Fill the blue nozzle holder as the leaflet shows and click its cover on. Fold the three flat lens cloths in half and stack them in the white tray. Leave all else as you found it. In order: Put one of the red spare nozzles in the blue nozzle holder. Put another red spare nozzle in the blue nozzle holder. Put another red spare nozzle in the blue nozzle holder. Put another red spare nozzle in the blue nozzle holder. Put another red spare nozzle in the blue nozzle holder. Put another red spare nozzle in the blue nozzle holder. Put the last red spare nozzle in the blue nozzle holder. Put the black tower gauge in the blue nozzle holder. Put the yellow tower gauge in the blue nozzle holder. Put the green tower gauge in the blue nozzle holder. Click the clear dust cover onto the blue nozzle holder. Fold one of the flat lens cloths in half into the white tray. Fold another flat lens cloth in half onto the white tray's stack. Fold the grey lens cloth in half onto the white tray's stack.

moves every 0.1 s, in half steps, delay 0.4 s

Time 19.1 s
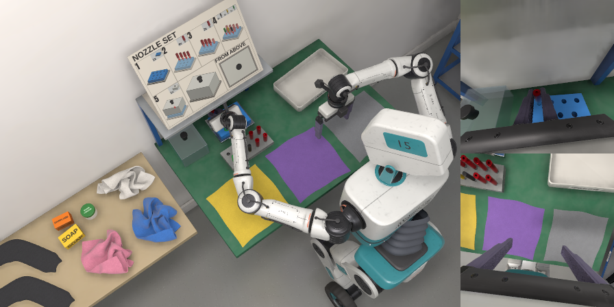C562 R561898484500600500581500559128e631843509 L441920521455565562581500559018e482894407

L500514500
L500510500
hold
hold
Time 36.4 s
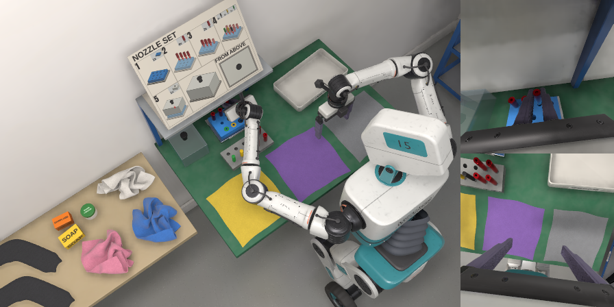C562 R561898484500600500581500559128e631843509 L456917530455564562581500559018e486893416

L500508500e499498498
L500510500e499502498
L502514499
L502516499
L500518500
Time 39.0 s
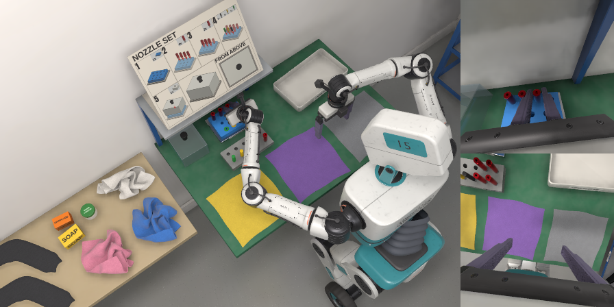C562 R561898484500600500581500559128e631843508 L456923530455564562581500559025e485896415

L500494497
hold
hold
L509500488
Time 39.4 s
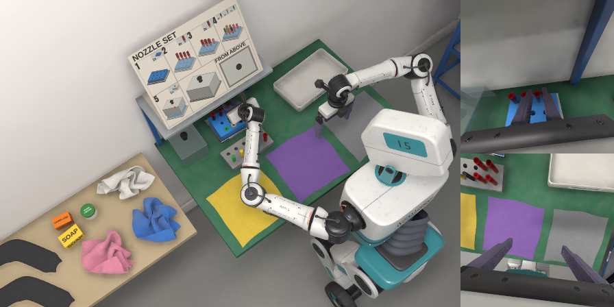C562 R561898484500600500581500559128e631843508 L458917528455564562581500559025e485894413

L518500474
L528500460e485496466
L536500451
L543500444
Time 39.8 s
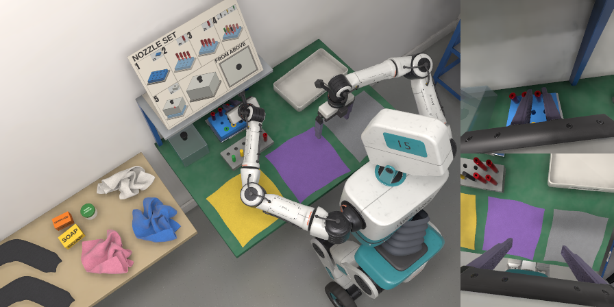C562 R561898484500600500581500559128e631843509 L458916527455564562581500559025e484893412

L545500440499500498503
L545500437
L545500437
L542502442
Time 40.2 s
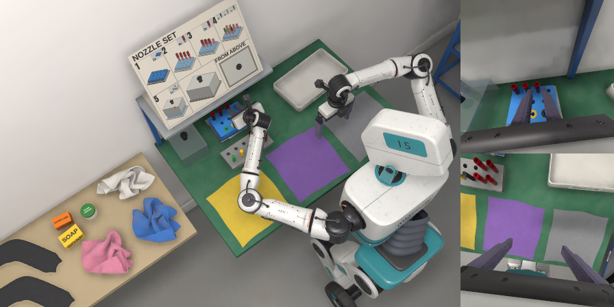C562 R561898484500600500581500559128e631843509 L464916520455564562581500559025e482893406

L538506450497500500503
L529514461e496498478
L521520475
L509526488
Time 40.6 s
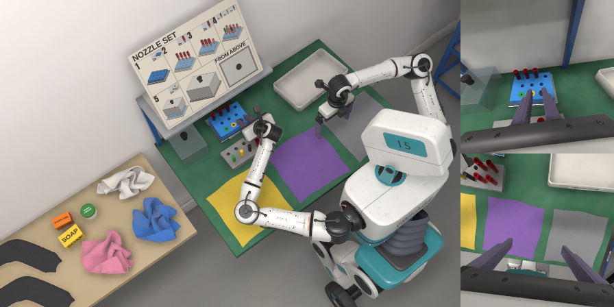C562 R561898484500600500581500559128e631843509 L474916506455564562581500559025e479894397

L502530496
L500530500
L500526500
L500520500
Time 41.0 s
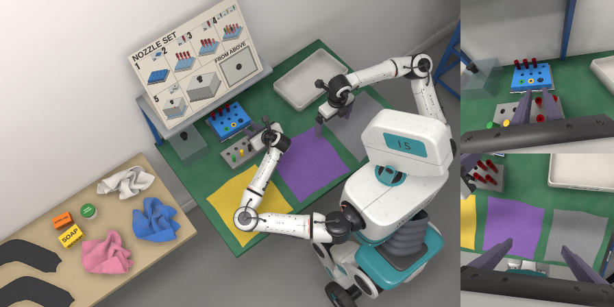C562 R561898484500600500581500559128e631843508 L481919497455564562581500559028e478895391

L500512500
hold
L500502500
hold
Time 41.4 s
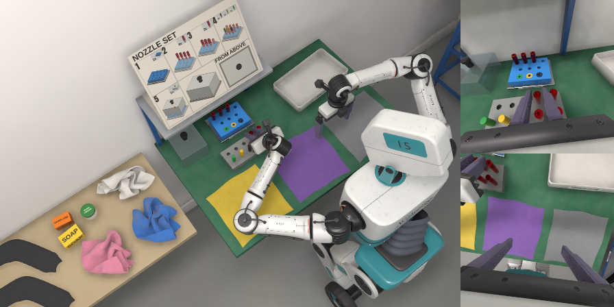C562 R561898484500600500581500559128e631843508 L480925497455565562581500559028e478898390

hold
L500500500500500500493
hold
hold
hold
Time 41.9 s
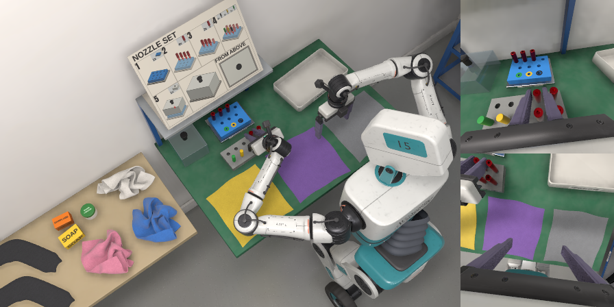C562 R561898484500600500581500559128e631843508 L480926497455565562581500559028e478898390

hold
L500500500500500500493
hold
L500500500500500500493
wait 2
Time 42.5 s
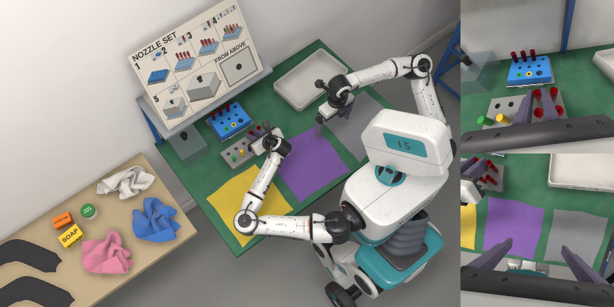C562 R561898484500600500581500559128e631843508 L480926497455565562581500559018e478898390

L500494500
L500488500
L500480500
L500474500
L500468500
L498466504
L493466520
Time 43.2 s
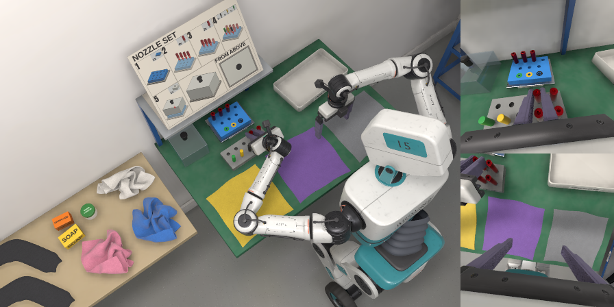C562 R561898484500600500581500559128e631843508 L480925497455565562581500559018e478898390

L484470539e503482528
L474482556
L470494567
L469500573
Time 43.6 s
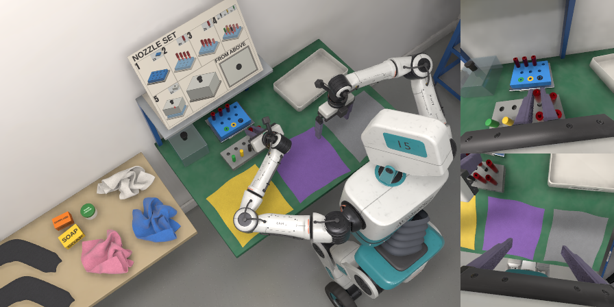C562 R561898484500600500581500559128e631843508 L480919497455565562581500559018e478895391

L469498573
L468498571
L468500571
L471502569
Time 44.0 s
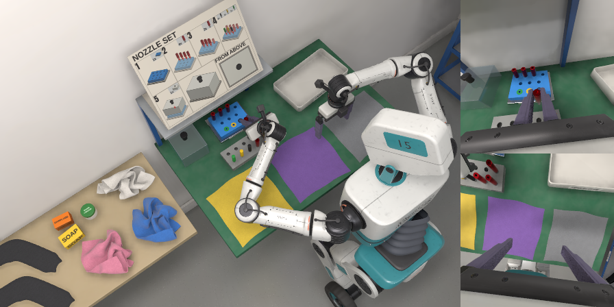C562 R561898484500600500581500559128e631842509 L475915508455565561581500559018e480893400

L473504562e522490543
L480508547
L485512531
L492510516
